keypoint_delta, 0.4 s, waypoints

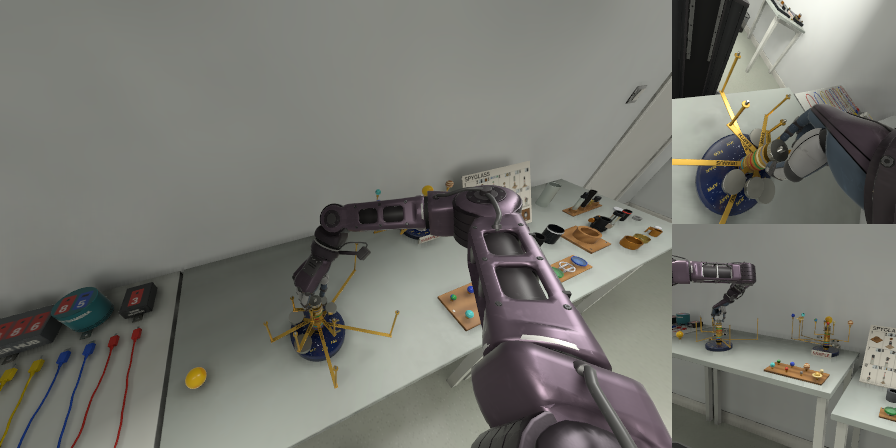R -50 476 305, 0 100 0, -66 -1 -75, 21, tips 13 16 105, 13 62 105, 5 36 62, -8 34 55, -18 33 50. Base. Camera 635, 0 63 78, 100 0 0

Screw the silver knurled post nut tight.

R500501500493499492505500508t500507500i500492500m500500499r500500500l500500500 B500500500
